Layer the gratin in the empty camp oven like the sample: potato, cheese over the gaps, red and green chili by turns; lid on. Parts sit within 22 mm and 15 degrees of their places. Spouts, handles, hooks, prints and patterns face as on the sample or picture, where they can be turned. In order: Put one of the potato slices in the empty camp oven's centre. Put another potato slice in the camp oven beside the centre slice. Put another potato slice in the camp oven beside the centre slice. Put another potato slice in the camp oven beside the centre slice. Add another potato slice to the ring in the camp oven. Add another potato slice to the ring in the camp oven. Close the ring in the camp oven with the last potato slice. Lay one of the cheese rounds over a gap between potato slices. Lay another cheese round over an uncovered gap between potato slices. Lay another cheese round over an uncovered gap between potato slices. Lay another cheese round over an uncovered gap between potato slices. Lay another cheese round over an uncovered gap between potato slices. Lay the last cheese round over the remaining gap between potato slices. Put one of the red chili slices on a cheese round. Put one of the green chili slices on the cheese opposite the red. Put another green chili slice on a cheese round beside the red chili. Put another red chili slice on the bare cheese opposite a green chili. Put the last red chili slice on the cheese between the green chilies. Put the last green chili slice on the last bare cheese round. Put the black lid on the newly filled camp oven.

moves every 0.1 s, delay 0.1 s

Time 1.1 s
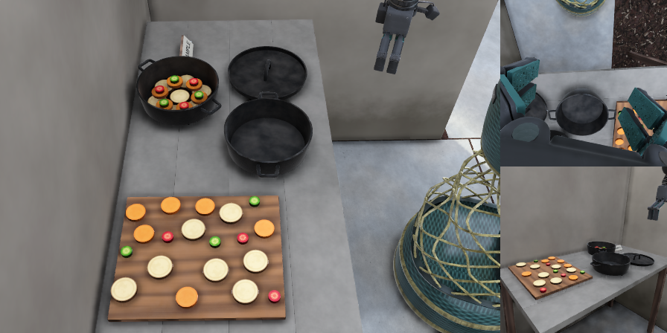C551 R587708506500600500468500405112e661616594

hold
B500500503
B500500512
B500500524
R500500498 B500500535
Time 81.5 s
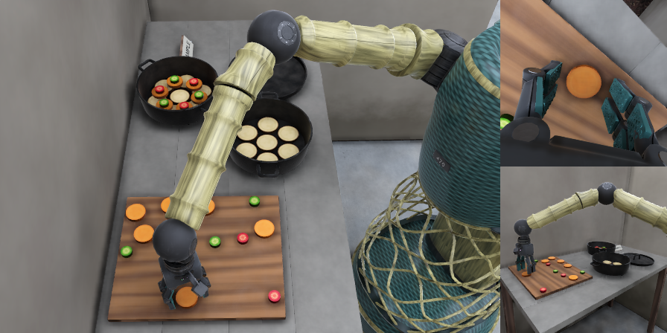C551 R465786387500600500408500462069e514681486

R500509500
hold
hold
hold
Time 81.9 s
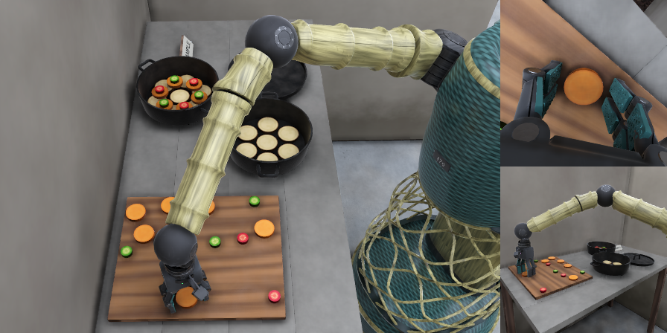C551 R465789387500600500408500462069e513682486

hold
R501500500500501500482
hold
hold
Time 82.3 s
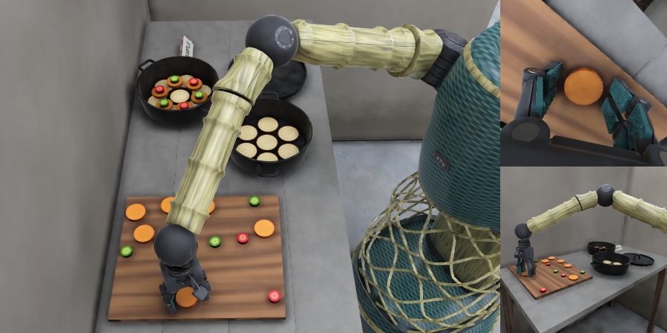C551 R465789387500600500407500462057e514682486

R500500500
R500498500
R500489500
R501478501
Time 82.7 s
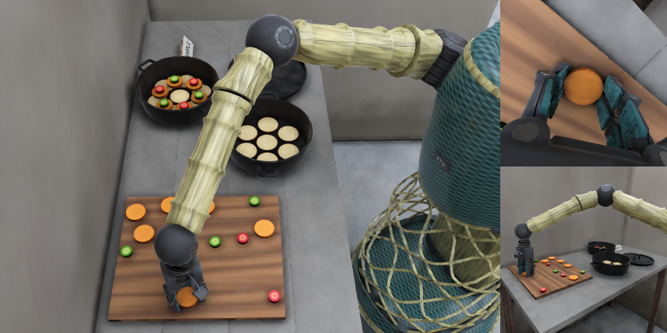C551 R465788387500600500407500462051e514681486

R502473505
R503475507e502487513
R502486506e500493510
R500495502e500498504
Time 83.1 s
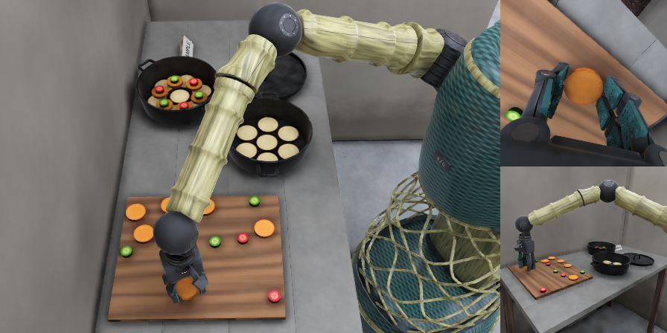C551 R466778389500600500407500462051e515676490

hold
hold
hold
R504498510
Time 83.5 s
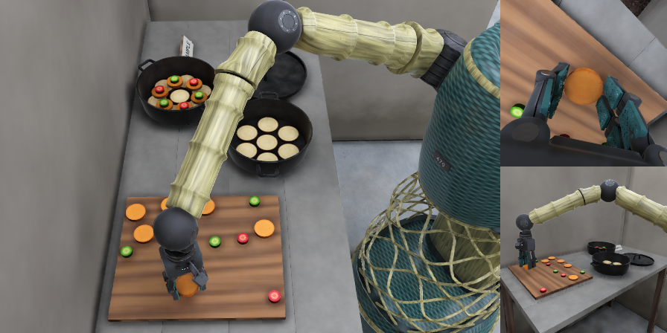C551 R466777389500600500407500462051e515676490

R507497521500499500500
R511493535
R514491545500499499500
R516490549500499499500e502478549
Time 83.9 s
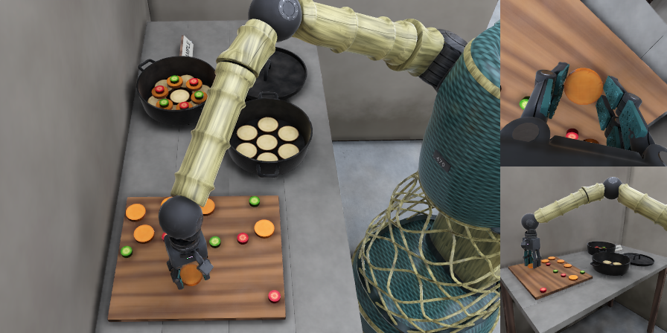C551 R470776401500600500408500461051e516667503

R516491551500499500500e504480551
R515491551500499500500e506481549
R516490551500498499500e508482548
R516490550e509484547
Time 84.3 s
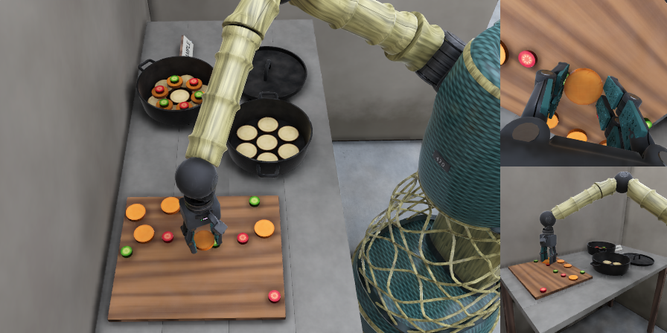C551 R477771425499600499409499459051e518659525

R516491550501499499500e511486548
R516491551e512489548
R516491550501499499500e514490548
R516492551501498500500e516492549
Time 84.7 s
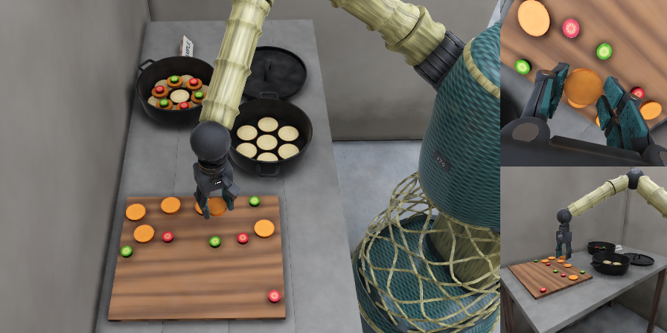C551 R483768445500600499409499458051e523653546

R516492551e517494550
R516493551501499499500e518496550
R516494550501499499500e519499549
R516497551e521502551
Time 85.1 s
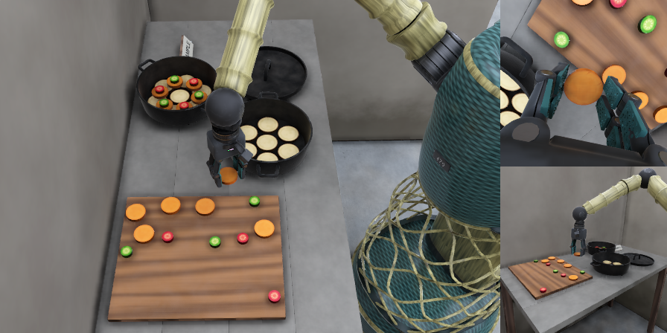C551 R490765469500600499410499456051e531651568

R516498552501499499500e522505551
R515499551501498499500e523508551
R515500551e525511551
R516500550501499500500e527514551
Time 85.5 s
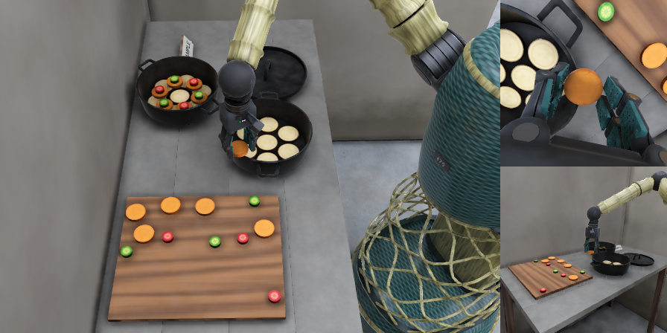C551 R496764489500600499411500454051e541655591

R515499548501499500500e527517549
R514499545e526519545
R512500541501499499500e526520542
R511501535e523520534
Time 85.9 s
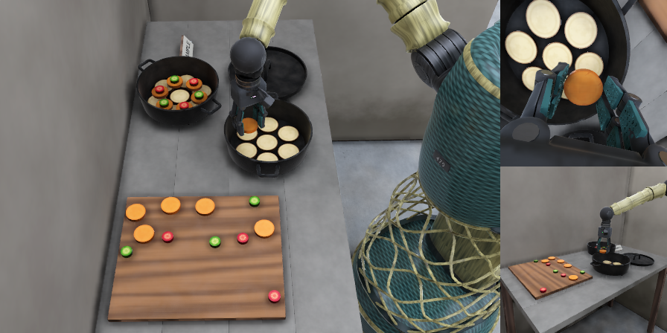C551 R502764509500600499412499453051e553664612

R510502530501499500500e521519530
R507503525e516517523
R506505520e512515518
R504507514e507511511
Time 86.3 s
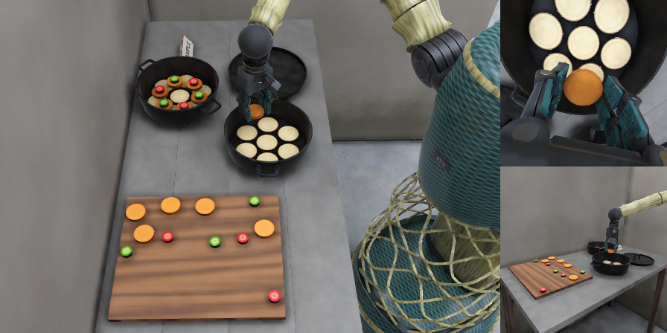C551 R506766522500600499412499452052e561673624

R502508508e503507506
R501505504e500503501
hold
hold
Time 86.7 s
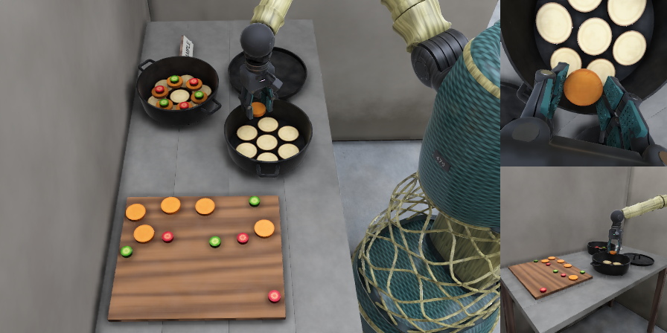C551 R507768525500600499412500452052e562675626

hold
R500507499
R500516500
R501525500e491508497
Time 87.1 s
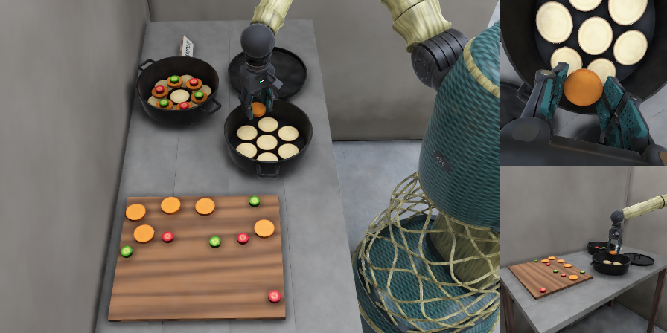C551 R507770525500600500412500452052e561675625

R501530500e489510497
R501527499500499500500e490508496
R500519499e492505497
R501513499e495504498
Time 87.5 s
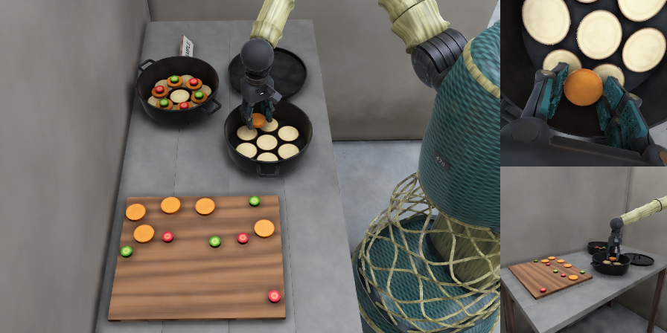C551 R507782525500600500413500452052e556678624

R501509500e497503499
R501505500e498503499
hold
hold
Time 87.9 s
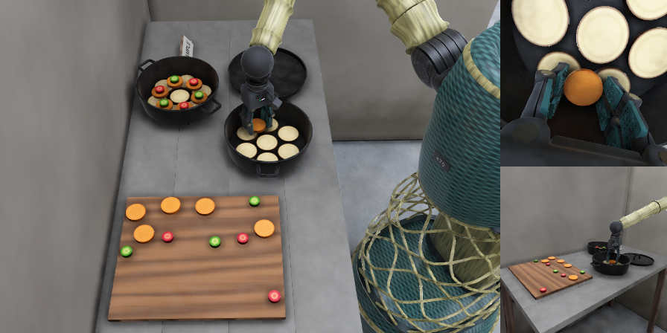C551 R507786525500600500413500451052e555679623

hold
R500499500500500500510
hold
hold
R500500499
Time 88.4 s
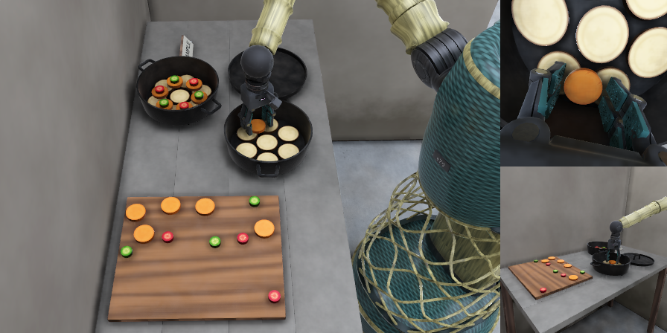C551 R507785525500600500413500451062e555679623

R500494499
R500483500
R500470498e509491501
R498457494e510487500
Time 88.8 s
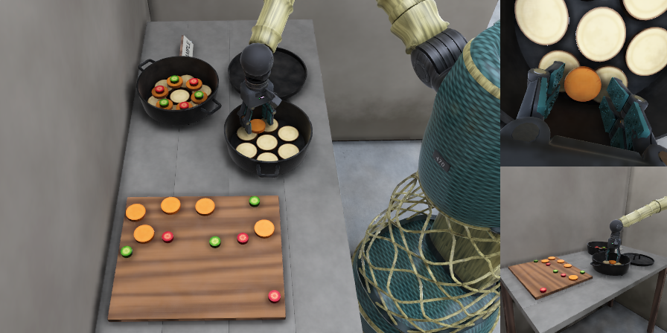C551 R507779525500600500413500452062e558677624

R492457483500497500500e500479488
R484470468501493500500e482471469
R478484456501491500500e469469455
R476494451500490500500e465474450
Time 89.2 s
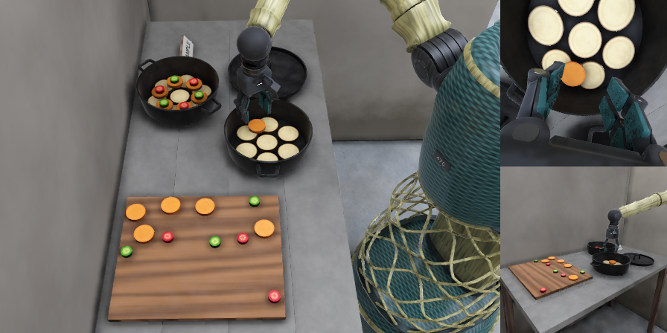C551 R502765515500600501416500446062e552665612

R476498450499490500500e465480449
R476500451499490500500e467487450
R475501451499490500500e469491451
R475501450499490500500e471495452
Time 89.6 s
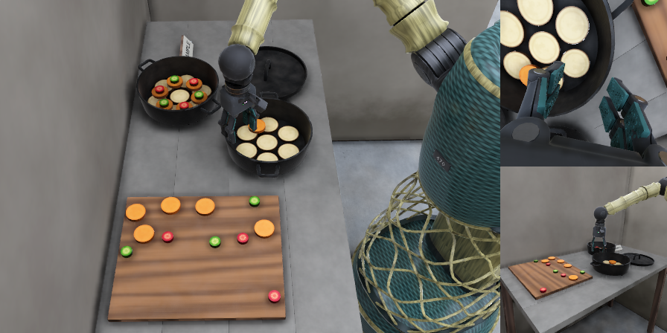C551 R490764491501600501426501432062e538658590

R476504452499490501500e473499453
R477510454499490501500e474503455
R479515458499491501500e475507458
R481519462499492501500e477510462
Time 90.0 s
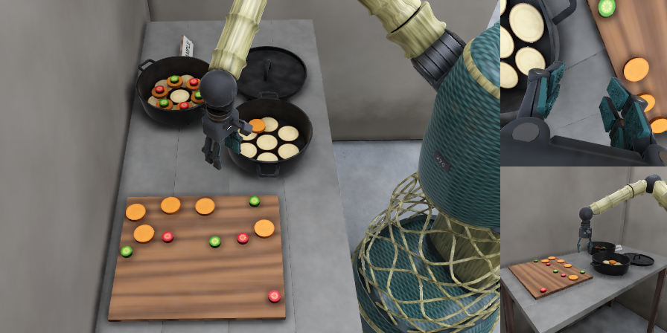C551 R482767473501600501436501423062e526659569

R484520468499492500500e480512467
R486519473499493500500e483512472
R488518478499495501500e486511476
R490515482500496501500e489510481
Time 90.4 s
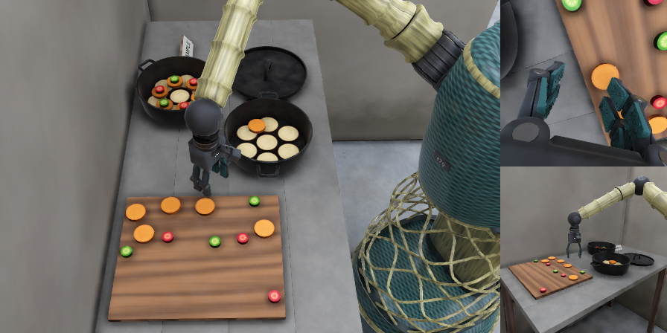C551 R475776458501600500445501416062e519664555

R492512485500497501500
R495509489
R497505493
R499502497
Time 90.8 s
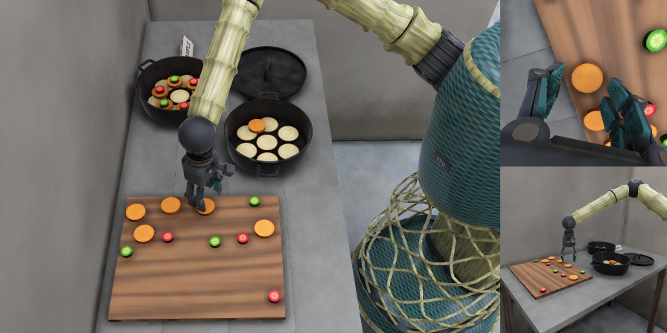C551 R472780453500600501447501415062e516666549

hold
hold
hold
R500506500500499500508
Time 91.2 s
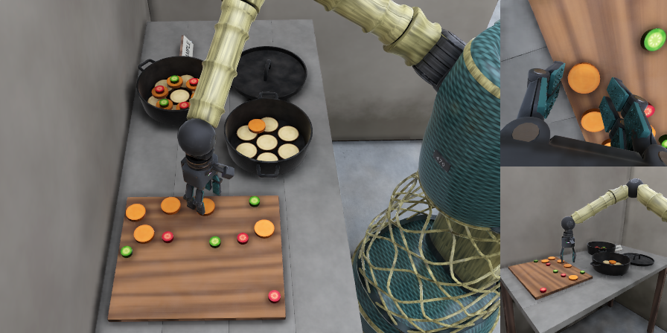C551 R472781453500600500447500415062e516666549

R500512500
R500515500500500500500
R501513501
R501511500e497507500
